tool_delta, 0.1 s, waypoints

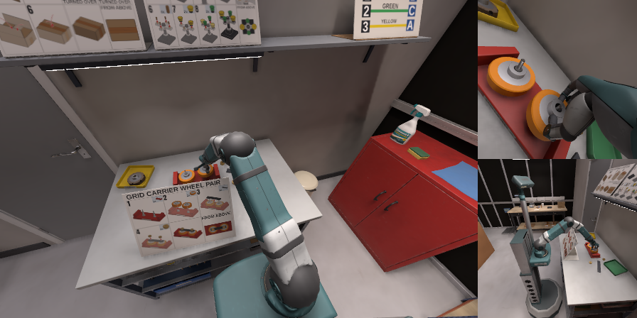R -204 721 661, -2 100 3, -48 -4 88, 18, tips 18 23 107, 17 68 108, 6 44 62. Base. Camera 792, 0 69 72, 100 0 0

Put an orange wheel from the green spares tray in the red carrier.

R500500510500500500485t500513495i503486493m500500500 B500500500
